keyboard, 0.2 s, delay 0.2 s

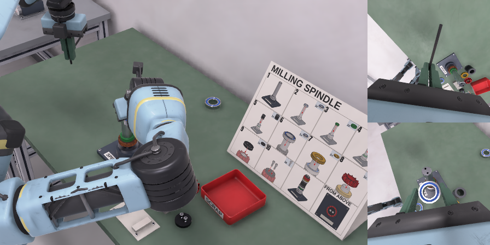R -131 799 991, -26 76 59, 91 -1 41, 54. L -317 734 1177, 1 100 0, 99 -1 -17, 4. Base. Camera 1006, 0 64 77, 100 -1 0

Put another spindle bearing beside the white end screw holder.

R> d7 f42 s16 x10 L> x4
